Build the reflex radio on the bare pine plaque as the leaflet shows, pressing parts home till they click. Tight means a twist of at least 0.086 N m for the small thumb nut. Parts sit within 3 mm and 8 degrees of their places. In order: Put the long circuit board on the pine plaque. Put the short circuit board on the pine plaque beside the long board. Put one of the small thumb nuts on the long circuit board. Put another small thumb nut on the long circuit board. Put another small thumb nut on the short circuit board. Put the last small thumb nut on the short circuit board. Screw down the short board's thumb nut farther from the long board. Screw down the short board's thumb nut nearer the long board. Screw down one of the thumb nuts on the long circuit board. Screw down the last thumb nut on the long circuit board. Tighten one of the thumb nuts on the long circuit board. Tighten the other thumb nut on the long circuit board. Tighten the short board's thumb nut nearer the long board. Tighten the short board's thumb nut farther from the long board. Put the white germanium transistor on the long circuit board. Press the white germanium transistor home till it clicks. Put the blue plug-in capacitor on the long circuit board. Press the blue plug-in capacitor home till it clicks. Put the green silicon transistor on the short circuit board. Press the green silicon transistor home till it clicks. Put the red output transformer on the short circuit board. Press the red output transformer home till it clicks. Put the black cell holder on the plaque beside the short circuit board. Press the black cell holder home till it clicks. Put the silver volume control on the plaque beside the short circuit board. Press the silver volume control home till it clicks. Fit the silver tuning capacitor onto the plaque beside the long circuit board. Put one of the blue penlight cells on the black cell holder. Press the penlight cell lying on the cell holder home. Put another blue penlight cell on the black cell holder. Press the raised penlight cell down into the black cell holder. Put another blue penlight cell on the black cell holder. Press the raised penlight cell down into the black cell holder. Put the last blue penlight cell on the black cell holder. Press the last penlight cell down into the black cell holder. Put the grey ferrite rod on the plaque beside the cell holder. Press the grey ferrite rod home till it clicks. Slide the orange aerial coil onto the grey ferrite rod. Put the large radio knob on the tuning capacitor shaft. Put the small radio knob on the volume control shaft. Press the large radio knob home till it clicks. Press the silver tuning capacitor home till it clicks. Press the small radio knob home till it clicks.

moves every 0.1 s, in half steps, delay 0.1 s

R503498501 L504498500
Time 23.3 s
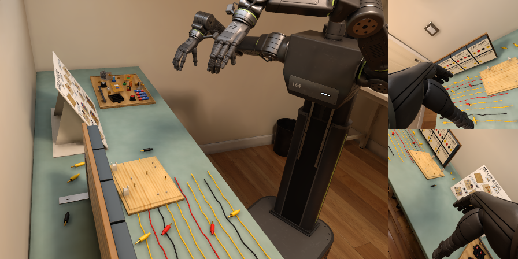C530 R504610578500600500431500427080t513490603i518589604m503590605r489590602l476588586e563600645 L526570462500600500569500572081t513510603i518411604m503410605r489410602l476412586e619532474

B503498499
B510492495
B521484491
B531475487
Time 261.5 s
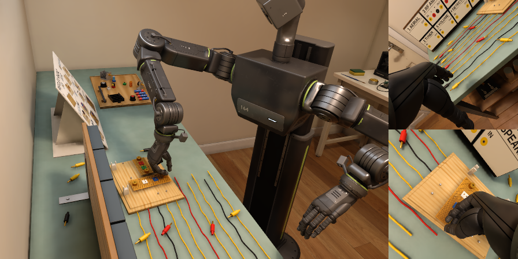C530 R491661462543589517417546468002t513531605i519546605m505547605r492534555l482533550e468579527 L588645392500600500594500535081t513510603i518411604m503410605r489410602l476412586e677613430

R500498504501610502500i503511503
R499490503500558500500i503511503
R497488504500482500500i503511503m500505502e502492504
R496492502500418500500e498496510
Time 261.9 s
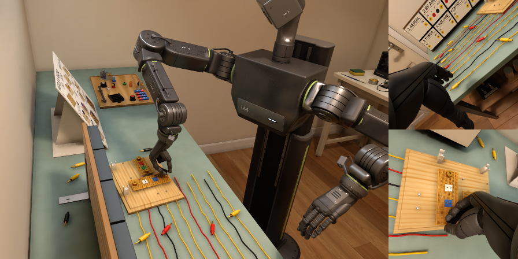C530 R492661461545589492413546516006t513531605i521549606m505550606r492534555l482533550e469579525 L589645392500600500594500535081t513510603i518411604m503410605r489410602l476412586e677613430

R498496501500374500500i501507501m500498499e497496513
R500498500500354500500i500504501m500496499
R500500500500346500500i500502500m500496498
R501500502500344500500i500500499
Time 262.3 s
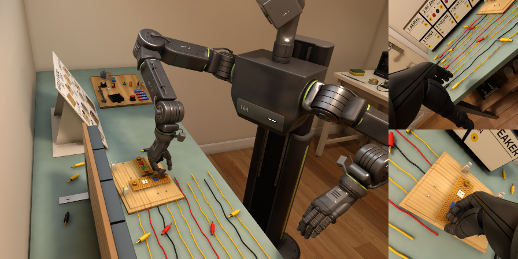C530 R491660462541589521420546461008t513531605i521555607m505549606r492534555l482533550e468578527 L588645392500600500594500535081t513510603i518411604m503410605r489410602l476412586e677613430

R501500502500342500500i500498499e494516510
R501500502497342499500i500497499
R501498502497342499500i499495499
R501500502499344498500i499495499e496520497
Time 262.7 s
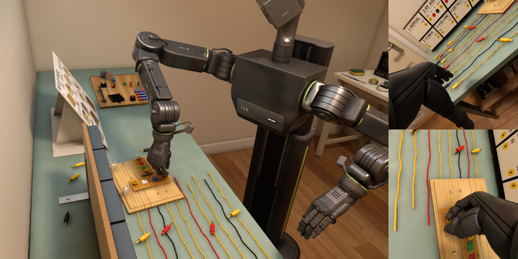C530 R490660463511589545477546414006t513531605i521552606m505548605r492534555l482533550e467581529 L588645392500600500594500535081t513510603i518411604m503410605r489410602l476412586e677613430

R501500502500344500500
R503500501500344500500
R503498501499342498500e500520487
R502500504499342498500
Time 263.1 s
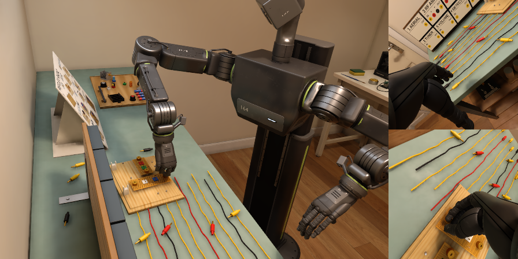C530 R489660462474589538549547426004t513531605i520548605m505548605r492534555l482533550e467585528 L588645392500600500594500535081t513510603i518411604m503410605r489410602l476412586e677613430

R502500504499342498500e504510480
R502500504499342498500
R502498504499342498500e506502479
R500500504500342500500e509486478
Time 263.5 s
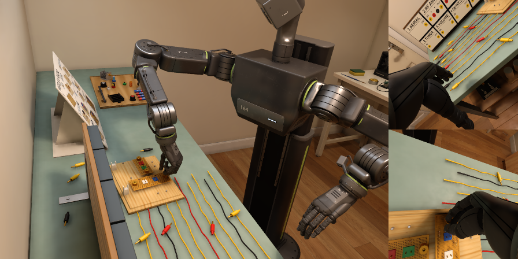C530 R489660461454589501589546498004t513531605i520548605m505548605r492534555l482533550e467587525 L588645392500600500594500535081t513510603i518411604m503410605r489410602l476412586e677613430

R499498503500344500500e513468476
R499500503500344500500e514466478
R499500503500344500500e515464477
R499504503500350500500e511474486
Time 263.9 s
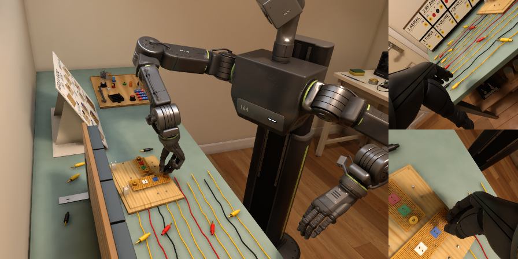C530 R489660460466589469567546559004t513531605i520548605m505548605r492534555l482533550e468584523 L588645392500600500594500535081t513510603i518411604m503410605r489410602l476412586e677613430

R501510502502390499500
R501516502502444499500
R501514502500520500500e503502492
R500508500500584500500e502500495
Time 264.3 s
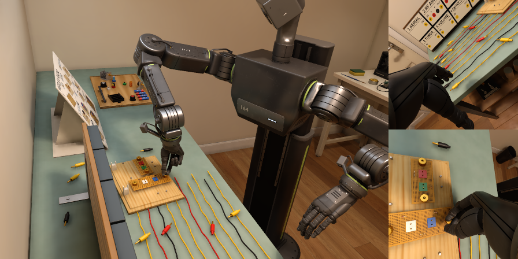C530 R490661460487589457526545585003t513531605i520546605m505548605r492534555l482533550e470581521 L588645392500600500594500535081t513510603i518411604m503410605r489410602l476412586e677613430

R499506498498628501500e498506501
R499504498500648500500m500501502
R497504499500656500500i501504502m500502502e496506506
R496504502499660498500e498494510
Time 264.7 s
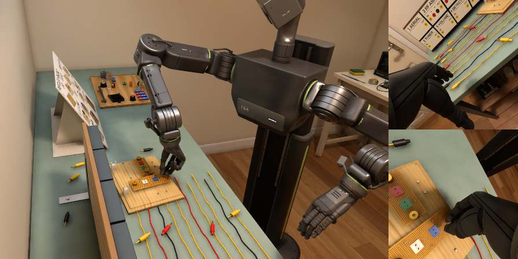C530 R489662460463589472571546554001t513531605i519545604m505546604r492534555l482533550e470581521 L589645392500600500594500535081t513510603i518411604m503410605r489410602l476412586e677613430

R496504502498660501500i501505502m500503502
R496506502498660501500i501506502m500503502
R496506502500660500500m500504502
R497506504499660498500i501507502e495496518
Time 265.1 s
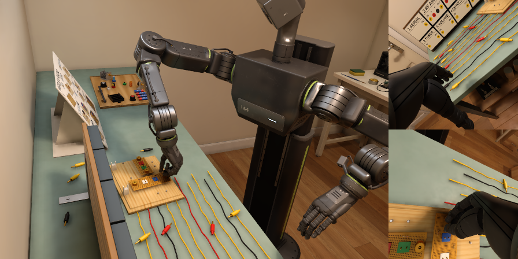C530 R489662461454588509587547482001t513531605i519545605m505546605r492534555l482533550e470580522 L589645392500600500594500535081t513510603i518411604m503410605r489410602l476412586e677613430

R497506504499660498500e491506522
R497506504497660499500i502508502
R497506504498660501500m501504502e492508520
R498506505498660501500m501505502
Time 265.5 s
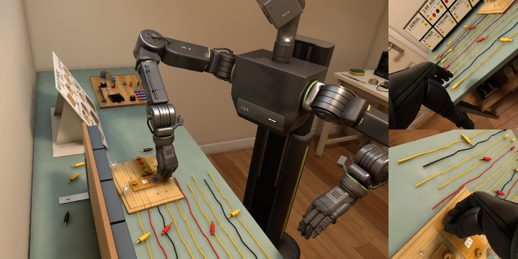C530 R490662462477589540543546423002t513531605i519546605m505546605r492534555l482533550e469579525 L588645392500600500594500535081t513510603i518411604m503410605r489410602l476412586e677613430

R498506505500660500500i502508503e494508514
R498506505500660500500i502509503
R500506504500660500500
R500508504498660501500
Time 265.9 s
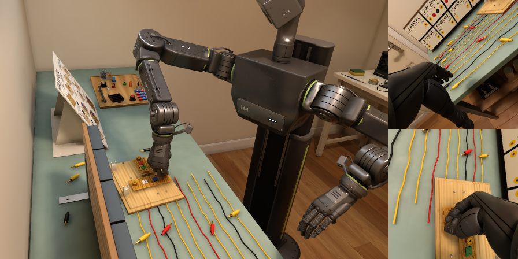C530 R491661463519589542461546420003t513531605i520546605m506548605r492534555l482533550e468579527 L588645392500600500594500535081t513510603i518411604m503410605r489410602l476412586e677613430

R500508504498660501500i502510502
R500508504498658501500e505498484
R502508504500660500500i502511502e507496479
R502506504500652500500e509492478
